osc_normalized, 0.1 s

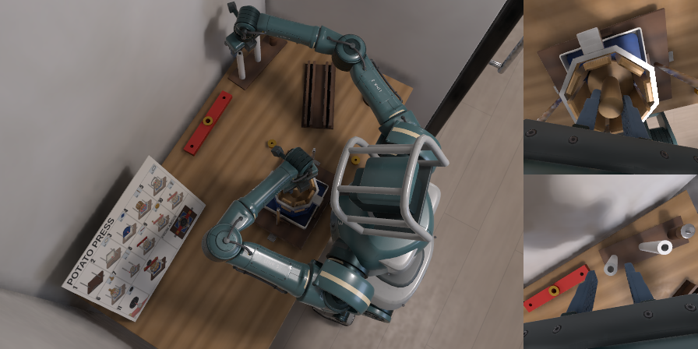R 661 -329 188, 25 -7 -97, -32 -95 -1, 42. L 285 -18 142, 0 0 -100, -51 -86 0, 31. Base. Camera 97 436 1607, 19 -28 -94, -87 -50 -3

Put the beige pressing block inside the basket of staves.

[-0.002, 0.000, -0.048, 0.000, 0.000, 0.000, 0.24, 0.000, 0.000, 0.000, 0.000, 0.000, 0.000, 0.55, 0.000, 0.000, 0.000]
